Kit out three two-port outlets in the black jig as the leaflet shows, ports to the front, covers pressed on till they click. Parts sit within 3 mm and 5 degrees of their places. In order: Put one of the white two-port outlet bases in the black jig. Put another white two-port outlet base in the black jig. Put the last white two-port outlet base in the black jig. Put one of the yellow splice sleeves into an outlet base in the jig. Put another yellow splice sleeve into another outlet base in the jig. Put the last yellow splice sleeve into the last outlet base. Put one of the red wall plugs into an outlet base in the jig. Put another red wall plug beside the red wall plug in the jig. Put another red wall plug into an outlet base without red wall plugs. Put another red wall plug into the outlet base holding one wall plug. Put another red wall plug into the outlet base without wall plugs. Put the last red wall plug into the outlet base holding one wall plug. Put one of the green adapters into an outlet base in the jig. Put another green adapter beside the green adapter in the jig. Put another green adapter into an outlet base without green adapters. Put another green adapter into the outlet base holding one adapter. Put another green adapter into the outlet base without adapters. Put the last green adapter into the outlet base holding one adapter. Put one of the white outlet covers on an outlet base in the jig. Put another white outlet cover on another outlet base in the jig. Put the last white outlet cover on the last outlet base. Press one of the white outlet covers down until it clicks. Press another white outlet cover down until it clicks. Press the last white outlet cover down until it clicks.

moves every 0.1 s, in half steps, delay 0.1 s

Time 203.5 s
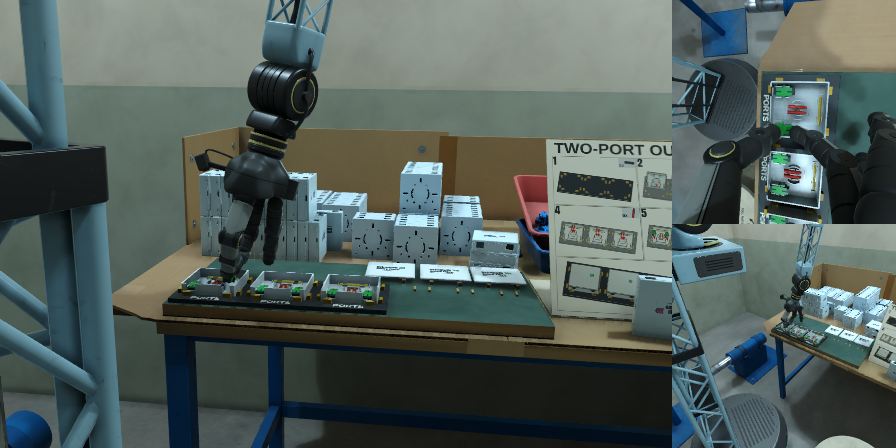C513 R459568477473595488513516598011t500483676i530612667m500517679r470612666e498387478

R501506499500500500500
hold
R501502501
R504500501
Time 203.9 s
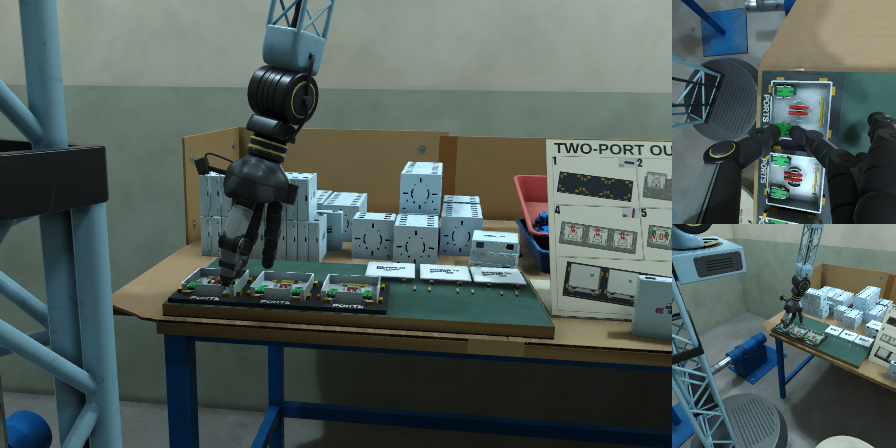C513 R459569477472595488512516598011t500483676i530612667m500517679r470612666e499389478

R504500501
R500502500500500497500
R497502497
R497502497500498494500
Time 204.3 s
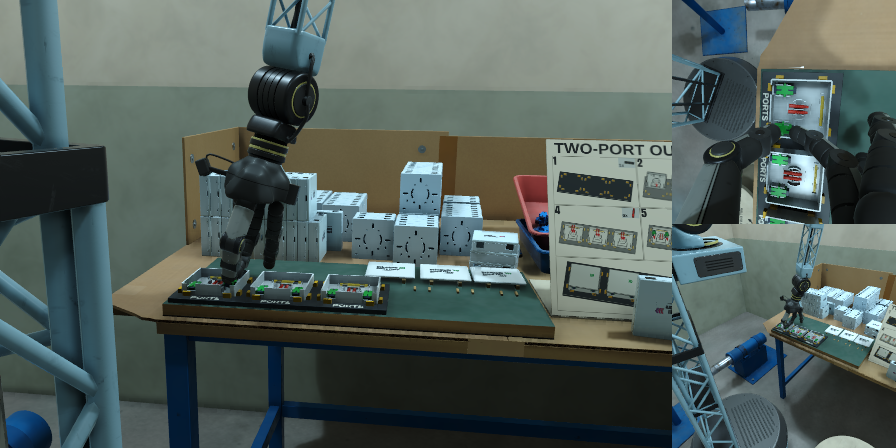C513 R460569477473596488513516598011t500483676i530612667m500517679r470612666e498389479

R499502501500498492500
R496502502498498487500
R494502500497498486500
R493502499498498484500
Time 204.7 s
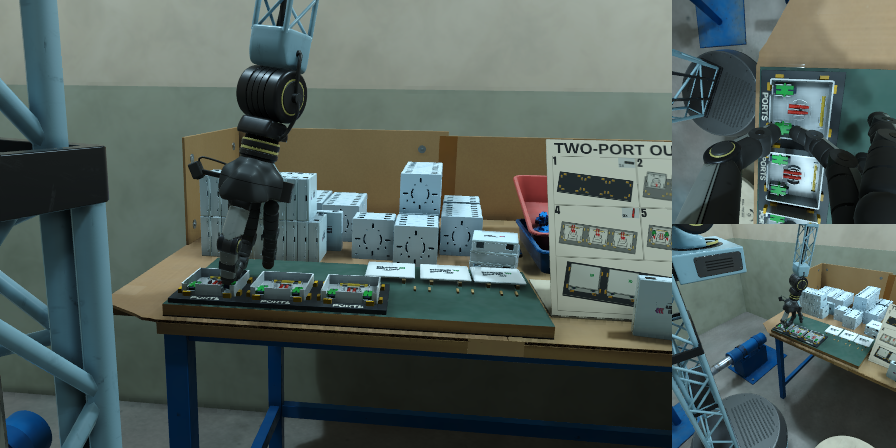C513 R459570477480597487512516598011t500483676i530612667m500517679r470612666e490388482

R492502500498496482500
R492502500497496480500
R490504499498496479500
R494502500498498484500
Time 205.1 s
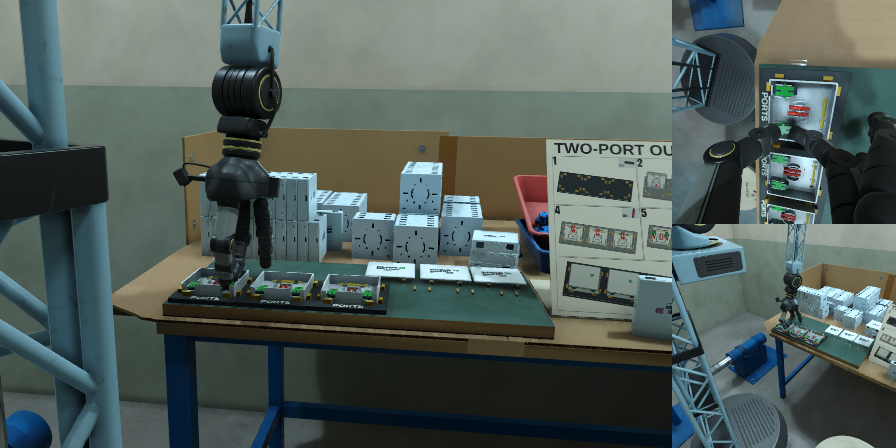C513 R458570477493599485513516598011t500483676i530612667m500517679r470612666e469386488

hold
R503500500500500503500
hold
hold
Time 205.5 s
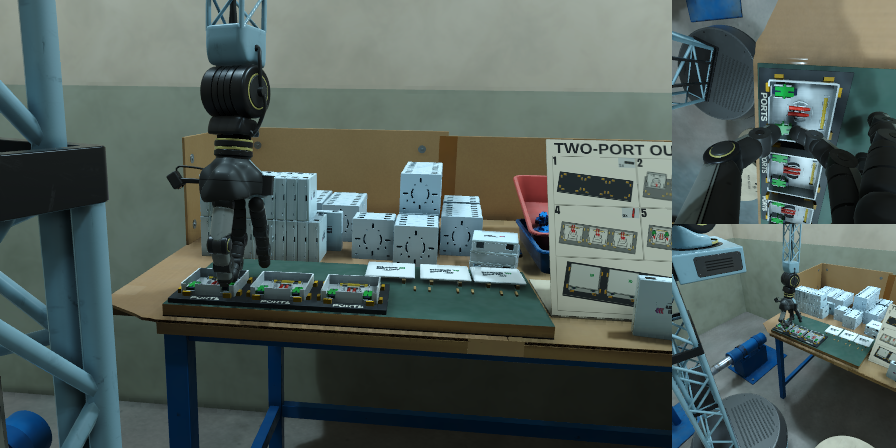C513 R458570477496599485513516598011t500484676i530612667m500517679r470612666e460386490

hold
hold
hold
hold
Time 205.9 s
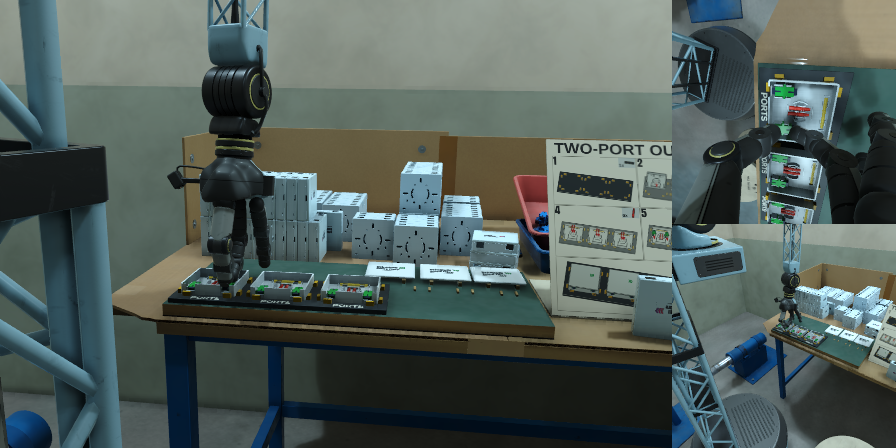C513 R458570477496599485512516598011t500484676i530612667m500517679r470612666e461386489

Rt500502499i500501499m500495498r500501500
Rt500500499i500506496m500497499r500506496
Rt500497500i500511492m500500499r500510492
Rt500496500i500511491m500501500r500510491
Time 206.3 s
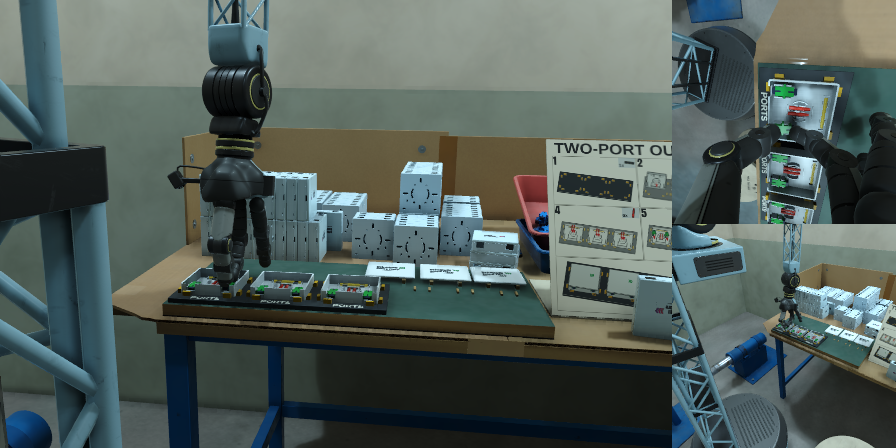C513 R458570477496599485512516598011t500483676i530616664m500517679r470615665e461386489

Rt500496500
Rt500495500
R499498499i500504496m500501500r500502499
R499494499t500496501
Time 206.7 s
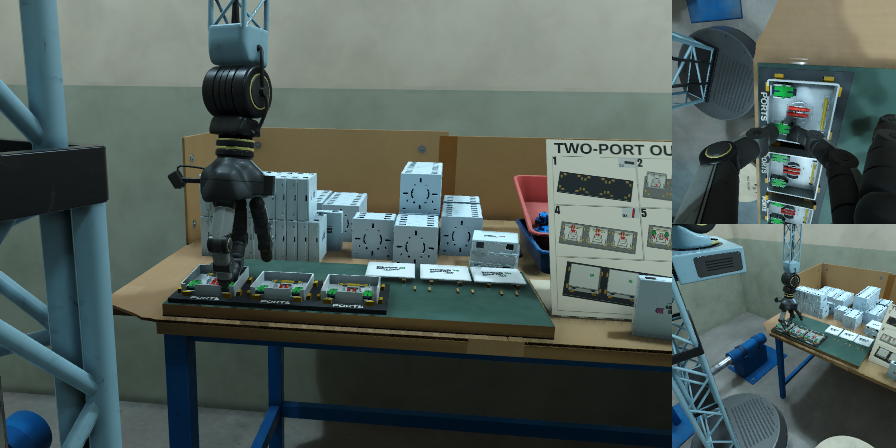C513 R458570477496599485513516598014t500480675i530622660m500518678r470624657e461386489

R500488500i500504496
R501480499t500498501i500503497
R500474500t500501500
R500472500
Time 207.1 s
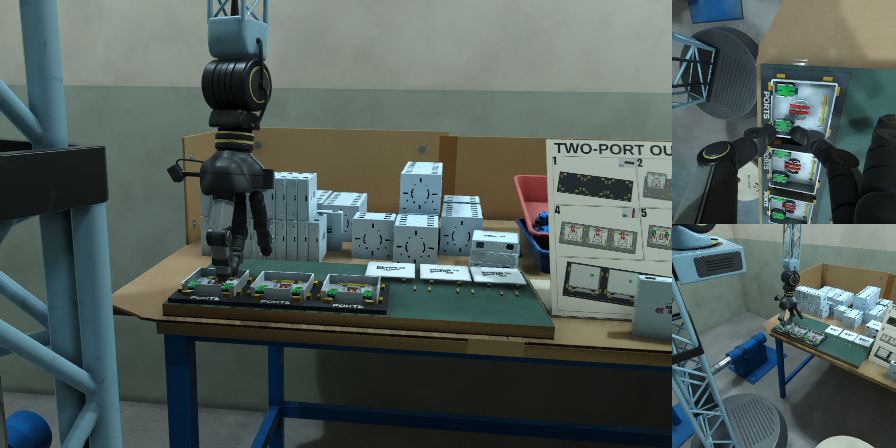C513 R458567477496599485513516598018t500477676i530621660m500518678r470625657e461384489

R500476500499500499500
R500484500i500503497
R500492500t500501500
hold
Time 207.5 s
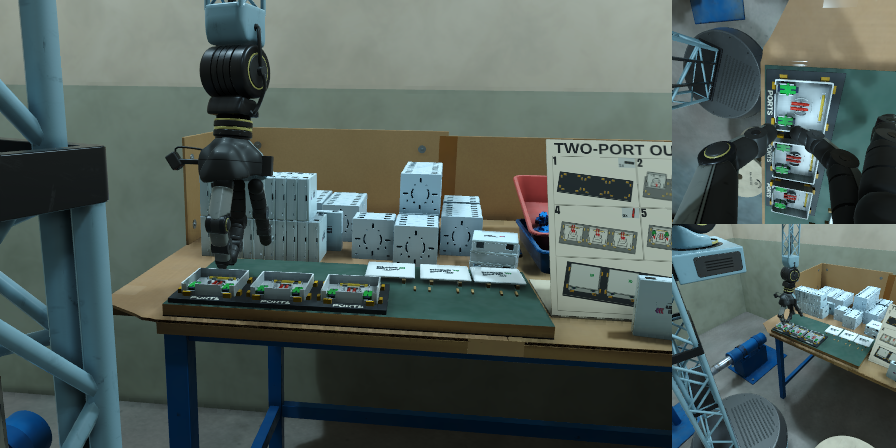C513 R458563477497599484513516598017t500478676i530620661m500518678r470625657e459379488

Ri500503497
hold
Ri500503497
Rt500497501i500502498m500504501r500498501
Rt500479506i500496503m500521505r500490507
Rt500459507i500486509m500543506r500479515
